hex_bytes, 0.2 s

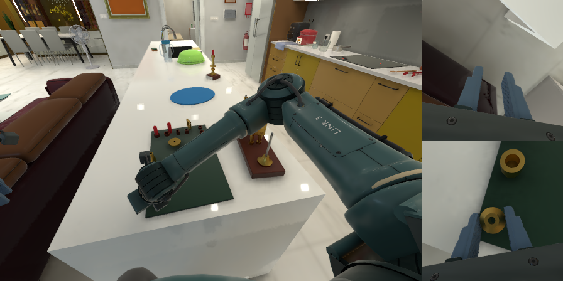R -176 444 286, -33 86 38, 75 0 66, 31. L -522 365 243, -1 100 -1, 59 0 -80, 27. Base. Head -22 38. Camera 487, 0 62 79, 100 0 0

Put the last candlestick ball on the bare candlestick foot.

81C8FF73A78D7FE8C9FD5800800800800800800C21800800800800800
